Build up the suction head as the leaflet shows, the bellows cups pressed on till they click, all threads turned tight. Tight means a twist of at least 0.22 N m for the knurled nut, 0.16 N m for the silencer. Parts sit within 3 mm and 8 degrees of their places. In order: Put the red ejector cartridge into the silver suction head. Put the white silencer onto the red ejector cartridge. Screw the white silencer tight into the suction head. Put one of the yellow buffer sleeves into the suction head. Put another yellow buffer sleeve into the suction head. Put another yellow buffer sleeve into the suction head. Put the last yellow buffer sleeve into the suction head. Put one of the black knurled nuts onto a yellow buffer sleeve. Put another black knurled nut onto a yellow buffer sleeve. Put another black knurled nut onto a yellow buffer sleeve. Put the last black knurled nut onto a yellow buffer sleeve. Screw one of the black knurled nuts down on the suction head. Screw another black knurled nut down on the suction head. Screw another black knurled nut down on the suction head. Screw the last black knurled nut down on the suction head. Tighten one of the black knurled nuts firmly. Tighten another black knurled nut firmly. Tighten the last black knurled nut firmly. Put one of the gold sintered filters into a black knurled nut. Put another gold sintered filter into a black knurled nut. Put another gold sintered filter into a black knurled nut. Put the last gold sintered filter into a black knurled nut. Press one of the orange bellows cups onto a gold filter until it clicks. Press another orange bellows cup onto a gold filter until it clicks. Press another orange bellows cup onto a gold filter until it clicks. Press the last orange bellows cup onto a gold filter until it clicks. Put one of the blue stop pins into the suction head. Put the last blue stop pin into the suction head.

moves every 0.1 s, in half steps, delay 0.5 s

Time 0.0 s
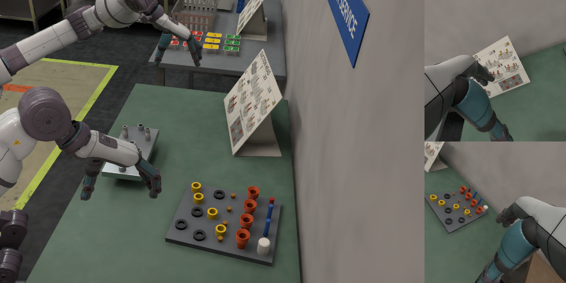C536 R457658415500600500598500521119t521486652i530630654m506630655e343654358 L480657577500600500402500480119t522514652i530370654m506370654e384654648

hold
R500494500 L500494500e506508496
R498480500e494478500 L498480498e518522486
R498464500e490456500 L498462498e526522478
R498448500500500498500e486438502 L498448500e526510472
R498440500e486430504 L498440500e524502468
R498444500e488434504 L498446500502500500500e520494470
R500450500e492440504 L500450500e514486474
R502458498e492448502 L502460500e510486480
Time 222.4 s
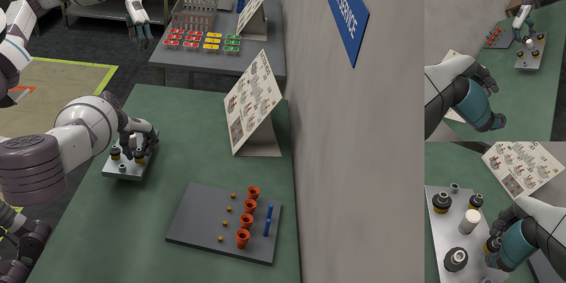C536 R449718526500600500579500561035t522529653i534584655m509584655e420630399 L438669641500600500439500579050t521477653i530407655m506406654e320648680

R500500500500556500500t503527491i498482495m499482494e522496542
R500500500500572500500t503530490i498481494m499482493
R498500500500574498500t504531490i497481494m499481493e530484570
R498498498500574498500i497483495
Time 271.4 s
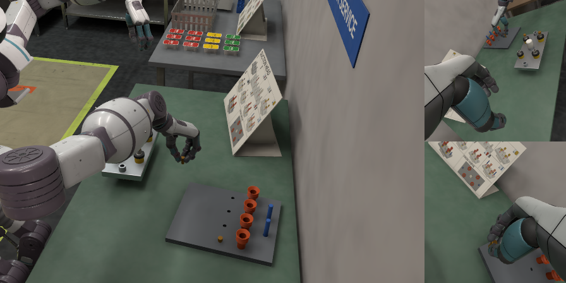C536 R484708517500600500593500537003t521546653i534569654m509568654e421633399 L438669641500600500439500579050t521477653i530407655m506406654e320648680

R434472588498526502500e522462612
R440476582500526502500e516466606
R448478572500524500500e510470596
R458486556500518500500e506478576
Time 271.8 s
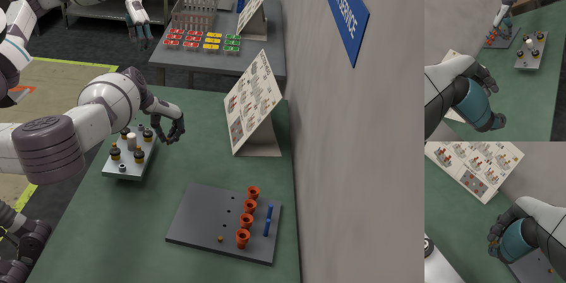C536 R472703532501600500598499522003t521546653i534569654m509568654e425627411 L438669641500600500439500579050t521477653i530407655m506406654e320648680

R470498540500510500500
R484514524500506500500
R492528512
R496534506
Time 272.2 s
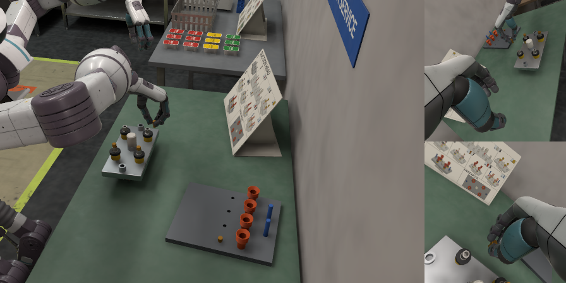C536 R459698549500600500600500503003t521546653i534569654m509568654e429620432 L438669641500600500439500579050t521477653i530407655m506406654e320648680

R498534502
R500526500
hold
hold
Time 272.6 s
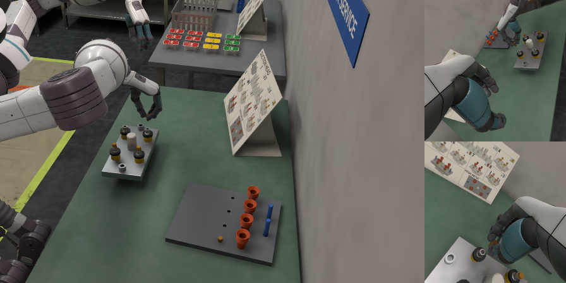C536 R454699557500600500600500496003t521546653i534569654m509568654e431618445 L438669641500600500439500579050t521477653i530407655m506406654e320648680

hold
R500500500
hold
R498504498t500510497m500497499
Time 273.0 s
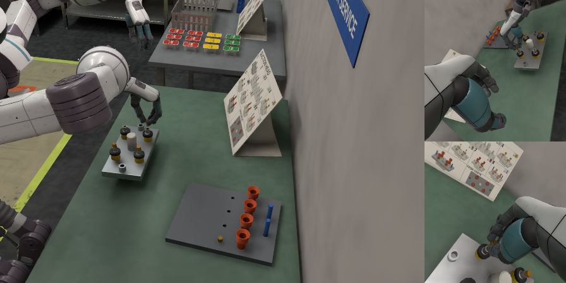C536 R453704557500600500600500496003t521546653i534569654m509568654e432622446 L438669641500600500439500579050t521477653i530407655m506406654e320648680

R498508498
R498512498
R500514500
R500512500e500500504
R500510500
R500506500
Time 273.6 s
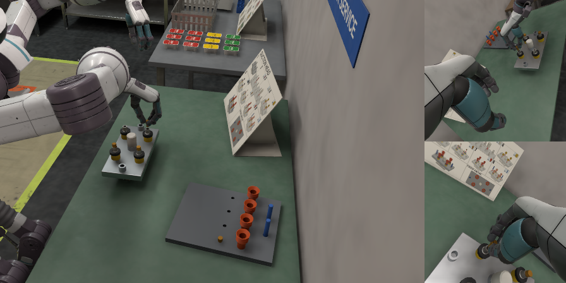C536 R453705557500600500600500496003t521546653i534569654m509568654e432622446 L438669641500600500439500579050t521477653i530407655m506406654e320648680

hold
hold
hold
R500506500
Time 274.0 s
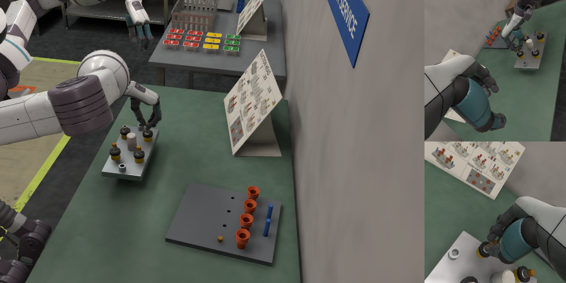C536 R453707557500600500600500496003t521546653i534569654m509568654e433623446 L438669641500600500439500579050t521477653i530407655m506406654e320648680

R500512500
R500516500
R500512500
hold
R498504500
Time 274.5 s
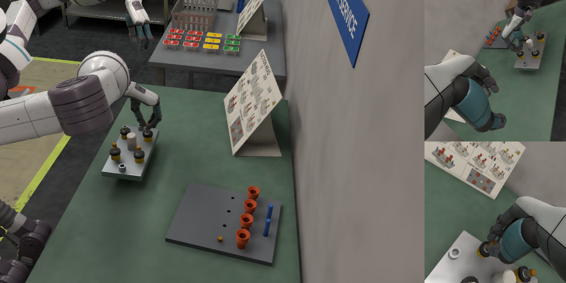C536 R453708557500600500600500496003t521546653i534569654m509568654e433623446 L438669641500600500439500579050t521477653i530407655m506406654e320648680

hold
hold
Rt500505499i499496499m500498500
R500502500t500501500i500499500m500499500
